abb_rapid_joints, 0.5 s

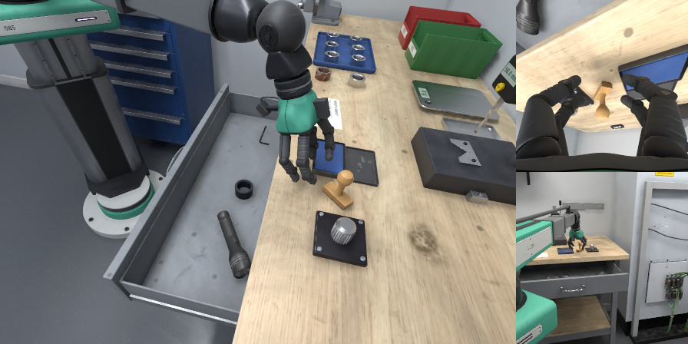R joints -24 165 203 0 -65 -90, 922 380 209, 38 17 -91, -40 92 0, 59, tips 18 -38 147, 18 38 147, -18 38 147, -18 -38 147. Torso joints 850. Camera 1158 79 571, -55 40 -73, 54 84 6
MoveAbsJ [-23.5,165.5,203.1,0.1,-65.3,-90.1], vmax, fine, tool0;
g_MoveTo 59.2;
Set_thumb [18.3,-37.6,146.8];
Set_index [18.4,37.6,146.6];
Set_middle [-18.4,38.1,147.0];
Set_ring [-18.4,-37.7,146.9];
Set_torso [849.6];

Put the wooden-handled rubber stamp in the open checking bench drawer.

MoveAbsJ [-23.5,182.6,219.8,0.1,-65.2,-90.1], vmax, fine, tool0;
g_MoveTo 48.7;
Set_thumb [18.2,-32.6,146.8];
Set_index [18.4,32.6,146.6];
Set_middle [-18.4,33.1,147.0];
Set_ring [-18.4,-32.7,146.9];
